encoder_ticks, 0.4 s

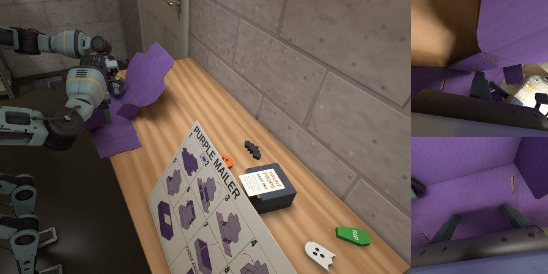R joints 87 2 -69 77 -125 100 -114, 502 36 15, 0 0 -100, 0 -100 0, 100. L joints 78 35 -54 77 97 -70 36, 576 136 34, 1 -71 -71, 19 -69 69, 0. Torso joints 398. Base. Camera 419 -890 677, 39 63 -67, 88 -48 6
3036,2067,1259,2920,628,3180,756,100,2939,2442,1437,2923,3149,1246,2458,0,398,0,0,2048

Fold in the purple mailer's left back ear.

3031,2064,1254,2911,624,3172,752,100,2904,2502,1454,3003,3158,1252,2474,0,398,0,0,2048
